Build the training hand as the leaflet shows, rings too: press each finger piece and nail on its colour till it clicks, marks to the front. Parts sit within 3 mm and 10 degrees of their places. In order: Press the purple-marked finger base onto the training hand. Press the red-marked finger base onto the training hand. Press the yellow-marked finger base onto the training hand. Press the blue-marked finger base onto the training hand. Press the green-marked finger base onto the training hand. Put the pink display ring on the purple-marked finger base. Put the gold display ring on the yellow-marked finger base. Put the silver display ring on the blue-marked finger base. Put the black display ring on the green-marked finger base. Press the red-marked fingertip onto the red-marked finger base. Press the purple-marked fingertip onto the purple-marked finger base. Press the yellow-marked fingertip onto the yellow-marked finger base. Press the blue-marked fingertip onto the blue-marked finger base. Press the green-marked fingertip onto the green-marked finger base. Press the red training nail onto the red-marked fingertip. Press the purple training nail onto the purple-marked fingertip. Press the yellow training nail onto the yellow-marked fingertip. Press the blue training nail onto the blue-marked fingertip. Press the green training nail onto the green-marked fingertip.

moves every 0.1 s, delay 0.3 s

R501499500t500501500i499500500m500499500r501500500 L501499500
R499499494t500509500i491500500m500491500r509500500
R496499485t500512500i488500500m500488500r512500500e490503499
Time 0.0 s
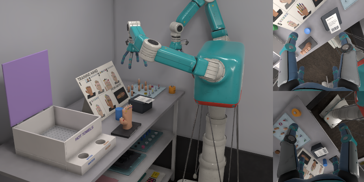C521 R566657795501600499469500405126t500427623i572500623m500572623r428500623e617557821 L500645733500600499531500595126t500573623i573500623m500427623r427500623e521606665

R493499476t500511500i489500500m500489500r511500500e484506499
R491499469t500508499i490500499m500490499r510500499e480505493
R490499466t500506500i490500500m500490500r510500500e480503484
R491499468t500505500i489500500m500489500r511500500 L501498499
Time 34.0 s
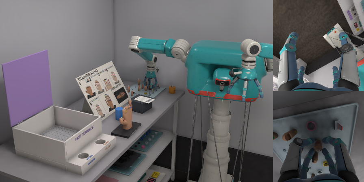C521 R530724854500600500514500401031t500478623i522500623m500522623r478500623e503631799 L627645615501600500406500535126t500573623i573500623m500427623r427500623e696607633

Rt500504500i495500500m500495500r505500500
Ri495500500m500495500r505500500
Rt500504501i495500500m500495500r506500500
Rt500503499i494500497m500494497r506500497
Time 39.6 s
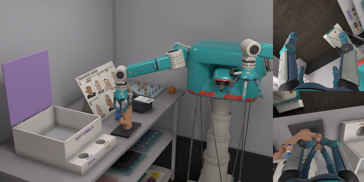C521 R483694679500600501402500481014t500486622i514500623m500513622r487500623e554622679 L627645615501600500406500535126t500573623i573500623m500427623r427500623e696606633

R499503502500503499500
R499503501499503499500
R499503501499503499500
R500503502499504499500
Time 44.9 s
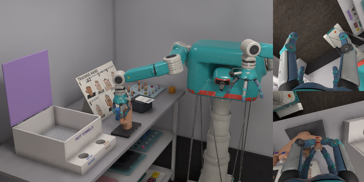C521 R482701679502600500401502489020t500482622i517500622m500516622r484500623e552628678 L627645615501600500406500535126t500573623i573500623m500427623r427500623e696606633

R499456502500499500500t500499501i502500501m500502501
R500450503t500498501m500503501
R501447507500499500500
R501447514500498500500e504471506
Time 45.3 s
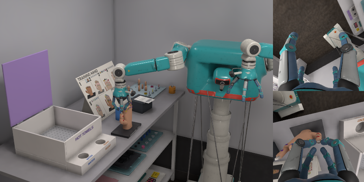C521 R482690679502600500401502489019t500483622i517500622m500516622r483500623e553622679 L627645615501600500406500535126t500573623i573500623m500427623r427500623e696606633

R501453525500498500500e500470508
R501461536500498501500
R502474545500497501500
R502486551501497500500
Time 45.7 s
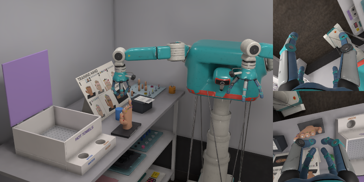C521 R482671681502600500401502487023t500482623i519500623m500518623r481500623e554610681 L627645615501600501406500535126t500573623i573500623m500427623r427500623e696606633

R502496554501497500500e490488507
R502503554500497500500e487488508
R503506554500497500500e483490509
R503506554500497500500e480491510
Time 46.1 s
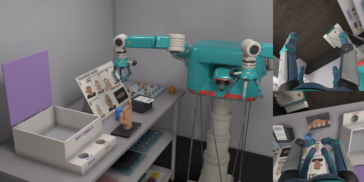C521 R483656700502600500401501483024t500481623i519500623m500519623r481500623e553601684 L627645615501600501406500535126t500573623i573500623m500427623r427500623e696606633

R502507554500497501500e477491512
R502507554500496501500e474491515
R502507554501496500500e471492518
R502506554501497500500e469492521
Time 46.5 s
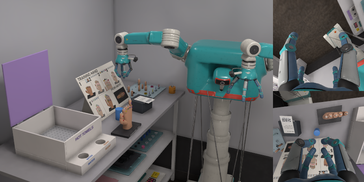C521 R484658721502600499402502479024t500481623i519500623m500519623r481500623e546596688 L627645615501600501406500535126t500573623i573500623m500427623r427500623e696606633

R502506554500497501500e468492525
R503507554500496501500e467492529
R503507554501496500500e467493532
R503507554501497500500
